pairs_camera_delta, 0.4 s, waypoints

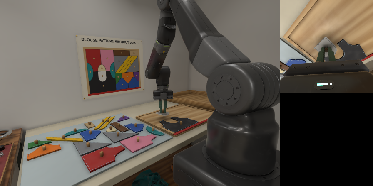R 137 104 858, 4 98 18, 100 -4 -2, 12. Base. Camera 1128, -4 -98 -18

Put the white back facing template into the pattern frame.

position x=+9 y=+9 z=+2 rotation rx=+0.6 ry=+3.8 rz=+0.5 grip=-12 | base forward=+0 left=+0 turn_left=+0.0
